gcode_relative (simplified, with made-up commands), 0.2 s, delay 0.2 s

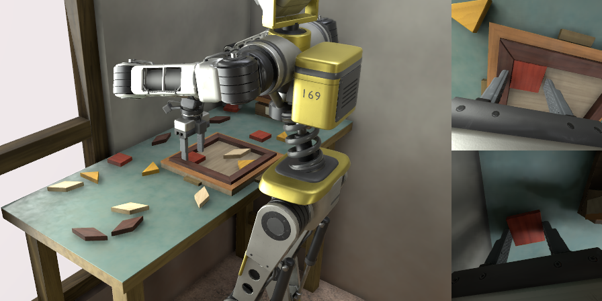R 502 -485 30, 0 0 -100, -98 -20 0, 54. L 361 -29 49, 0 0 -100, -9 -100 0, 62. Base. Camera -510 1144 782, 48 -75 -45, -84 -54 1

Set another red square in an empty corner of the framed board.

T1 G91 G1 X-15.1 Y32.6 Z18.4 A0.0 B0.4 C-1.8 S44.4
T2 G91 G1 X20.7 Y23.4 Z4.7 A0.3 B-0.7 C0.4 S51.3
